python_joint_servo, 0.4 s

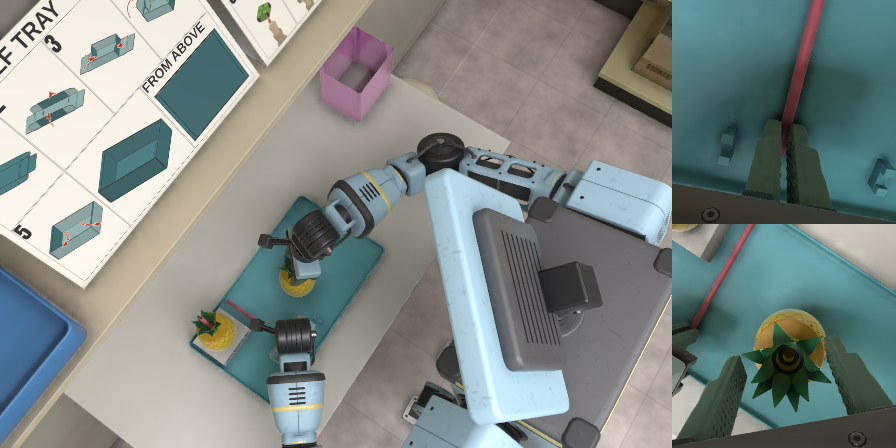R joints 86 1 -72 79 -122 87 27, 508 97 162, 21 20 -96, 71 -71 0, 61. L joints 52 41 -54 109 -133 92 52, 434 227 19, 11 0 -99, 0 -100 0, 6. Torso joints 478. Base. Camera 210 336 1495, 19 -26 -94, -83 -56 -2
right.servo_j([1.495, 0.009, -1.259, 1.385, -2.135, 1.524, 0.474])
right.gripper.move(0.061)
left.servo_j([0.906, 0.723, -0.940, 1.896, -2.323, 1.611, 0.906])
left.gripper.move(0.006)
torso.move(0.478)
base.move(0.000, 0.000, 0.000)

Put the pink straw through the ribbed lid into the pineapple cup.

right.servo_j([1.482, 0.034, -1.258, 1.430, -2.152, 1.504, 0.490])
right.gripper.move(0.076)
left.servo_j([0.920, 0.727, -0.931, 1.917, -2.306, 1.637, 0.914])
